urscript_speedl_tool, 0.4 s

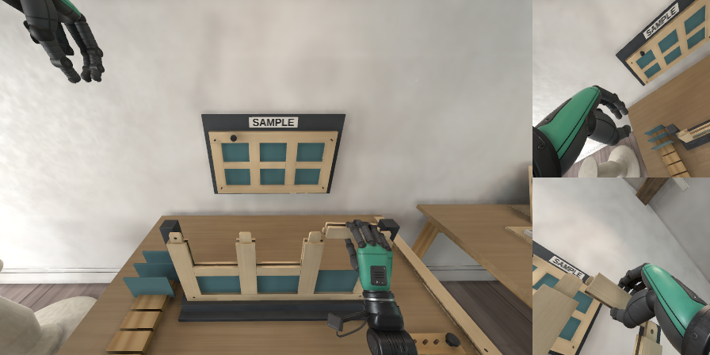R 227 362 351, 1 11 99, 1 -99 11, 33, tips 14 21 124, 21 69 125, 4 70 125, -13 70 121, -27 67 109. L -314 -12 350, -3 100 5, 2 5 -100, 18, tips 15 -30 124, 24 -63 125, 7 -63 126, -10 -40 66, -21 -39 60. Base. Head 0 28. Camera 1491, 0 48 88, 100 0 0

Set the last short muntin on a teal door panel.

speedl(in_tool([-0.007, -0.036, 0.005, 0.00, 0.00, 0.01]), a=5) # right
rq_move(207) # right
set_thumb([0.000, 0.000, 0.000]) # right
set_index([0.000, 0.000, 0.000]) # right
set_middle([0.000, 0.000, 0.000]) # right
set_ring([0.000, 0.000, 0.000]) # right
set_little([0.000, 0.000, 0.000]) # right
speedl(in_tool([0.000, 0.000, 0.000, 0.00, 0.00, 0.00]), a=5) # left
rq_move(207) # left
set_thumb([0.000, 0.000, 0.000]) # left
set_index([0.000, 0.000, 0.000]) # left
set_middle([0.000, 0.000, 0.000]) # left
set_ring([0.000, 0.000, 0.000]) # left
set_little([0.000, 0.000, 0.000]) # left
set_base([0.000, 0.000, 0.000])
set_head([0.00, 0.00])
